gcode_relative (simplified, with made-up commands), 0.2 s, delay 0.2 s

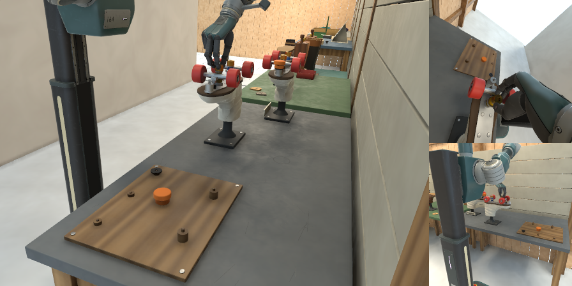R 480 -2 1035, 1 0 -100, -31 -95 -1, 16, tips 15 31 124, 24 62 126, 5 61 125, -10 43 56, -22 42 51. Base. Camera 814 -921 1199, -32 86 -40, 93 36 5

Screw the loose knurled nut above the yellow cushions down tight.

G91 G1 X0.8 Y0.2 Z1.6 A0.0 B0.1 C12.6 S20.2
M100 (thumb) 0.1 -1.5 0.2
M100 (index) 0.4 1.9 0.0
M100 (middle) 0.0 1.3 0.1
